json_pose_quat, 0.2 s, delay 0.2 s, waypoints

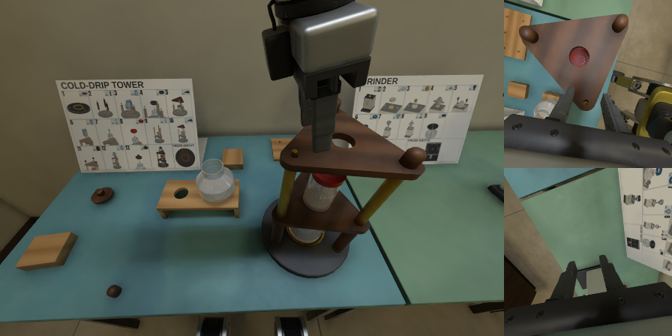R 439 -482 347, -1 -17 -99, 100 -4 0, 38. L 322 -79 360, 2 -23 -97, -100 -6 -1, 45. Base. Head 0 46. Camera 121 0 496, 69 0 -72, 0 -100 0
{"right": {"position": [0.439, -0.482, 0.347], "rotation": [0.058, 0.718, 0.691, -0.063], "gripper": 0.038}, "left": {"position": [0.322, -0.079, 0.360], "rotation": [0.079, 0.722, -0.682, 0.089], "gripper": 0.045}, "base": [0.000, 0.000, 0.000], "head": [0.000, 0.803]}

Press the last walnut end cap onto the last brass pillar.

{"right": {"position": [0.439, -0.482, 0.348]}, "left": {"position": [0.325, 0.037, 0.340], "rotation": [0.085, 0.717, -0.686, 0.089]}, "head": [-0.001, 0.811]}
